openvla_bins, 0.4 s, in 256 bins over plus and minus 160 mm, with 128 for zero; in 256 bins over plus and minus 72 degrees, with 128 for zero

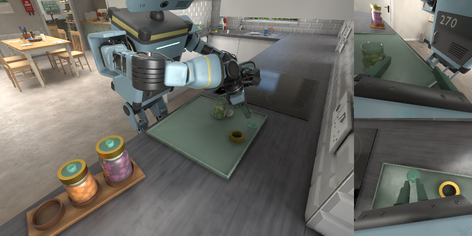R 299 -18 714, 54 76 37, -28 57 -77, 17. L 205 -138 875, -93 37 -3, -25 -55 80, 110. Base. Camera 1381, -2 -82 -57

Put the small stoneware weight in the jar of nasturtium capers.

133 133 130 127 128 128 97 128 128 128 128 128 128 255 128 128 128
